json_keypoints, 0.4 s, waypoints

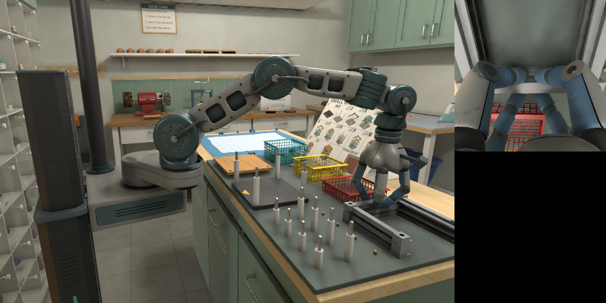R 575 -392 63, 0 3 -100, -62 78 2, 25, tips 0 -21 157, 21 0 157, 0 23 157, -23 0 157. Base. Camera -86 -868 391, 42 87 -26, 90 -43 -1
{"arm": {"points": [574.8, -395.8, 182.5, 589.0, -409.4, 62.0, 561.1, -374.2, 63.1], "thumb": [0.0, -20.8, 157.0], "index": [21.4, 0.0, 156.7], "middle": [0.0, 23.1, 156.8], "ring": [-23.3, 0.0, 157.3]}, "base": [0.0, 0.0, 0.000]}

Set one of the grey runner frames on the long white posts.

{"arm": {"points": [573.2, -387.2, 236.5, 581.5, -395.0, 116.2, 563.7, -372.5, 117.0], "thumb": [0.0, 4.0, 142.2], "index": [-13.5, 0.0, 134.3], "middle": [0.0, -13.3, 133.2], "ring": [12.5, 0.0, 133.8]}, "base": [0.2, 0.0, 0.000]}
